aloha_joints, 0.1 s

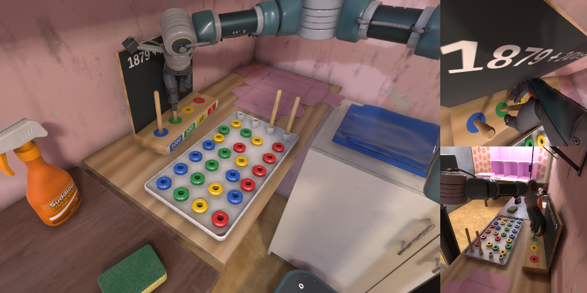R joints 87 6 -97 63 -118 85 -84, 659 48 94, -13 9 -99, 81 -57 -16, 32, tips 15 23 124, 24 69 126, 7 70 125, -10 40 66, -21 40 58. Torso joints 690. Camera 170 425 457, 48 -59 -65, -74 -67 6
[1.520, 0.102, -1.685, 1.107, -2.058, 1.475, -1.466, 0.33, 0.015, 0.023, 0.124, 0.024, 0.069, 0.126, 0.007, 0.070, 0.125, -0.010, 0.040, 0.066, -0.021, 0.040, 0.058, 0.690]

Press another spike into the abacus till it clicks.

[1.554, 0.198, -1.675, 1.261, -2.043, 1.523, -1.425, 0.32, 0.015, 0.024, 0.124, 0.024, 0.070, 0.126, 0.006, 0.069, 0.125, -0.010, 0.040, 0.065, -0.021, 0.040, 0.059, 0.690]
